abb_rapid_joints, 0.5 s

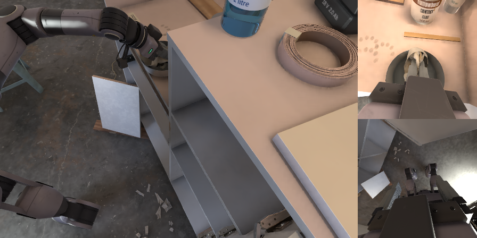R joints 116 8 -79 91 -63 103 -92, 341 6 1018, 0 0 -100, 0 -100 0, 94. L joints 95 109 -85 106 -119 68 -135, 354 676 916, 49 49 -72, 70 -71 0, 8. Torso joints 239. Camera 536 178 1400, -13 49 -86, 95 31 4
T_ROB_R: MoveAbsJ [116.1,7.8,-79.1,90.6,-63.3,102.9,-91.6], vmax, fine, tool0;
T_ROB_R: g_MoveTo 94.0;
T_ROB_L: MoveAbsJ [95.5,109.4,-84.7,106.2,-118.9,67.8,-135.3], vmax, fine, tool0;
T_ROB_L: g_MoveTo 8.2;
Set_torso [238.9];

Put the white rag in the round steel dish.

T_ROB_L: MoveAbsJ [96.9,109.5,-87.6,107.0,-120.3,66.9,-133.8], vmax, fine, tool0;
T_ROB_L: g_MoveTo 48.2;
